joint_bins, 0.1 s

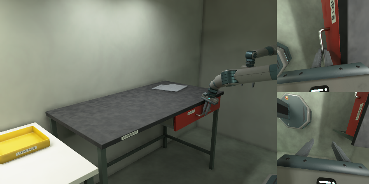R joints 97 42 -99 114 -88 84 -19, 553 -199 962, 0 0 -100, 100 0 0, 80. L joints 79 28 -105 80 69 -60 -30, 733 183 759, 26 0 -97, 97 0 26, 12. Torso joints 707. Base. Camera -104 1774 1432, 69 -67 -27, -70 -71 -2

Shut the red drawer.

128 128 128 128 128 128 128 160 128 127 128 126 129 128 127 0 128 128 128 128
